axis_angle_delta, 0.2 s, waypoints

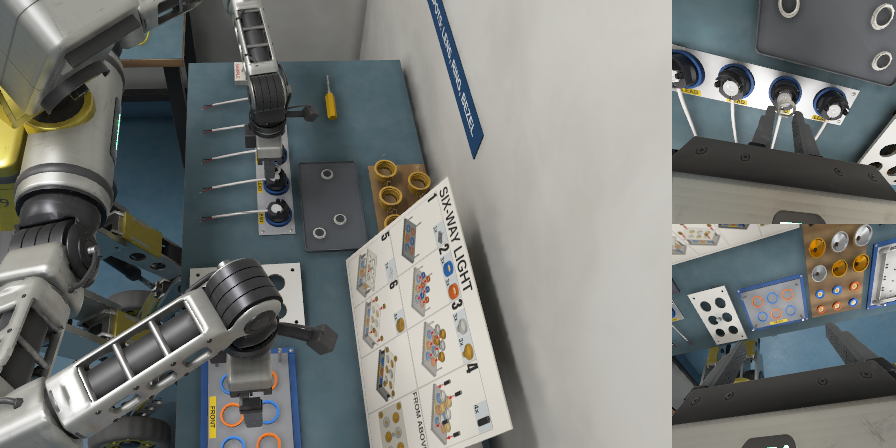R 301 -390 311, 0 0 -100, 0 -100 0, 110. L 347 137 70, 0 0 -100, -1 -100 0, 25. Base. Camera 318 -680 1081, 12 55 -83, 99 -11 7

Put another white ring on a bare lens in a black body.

right position: 0.0 0.0 0.0
left position: -0.3 0.2 -1.6; rotation: 0.14 0.94 -0.30 0.2; gripper: 2.2
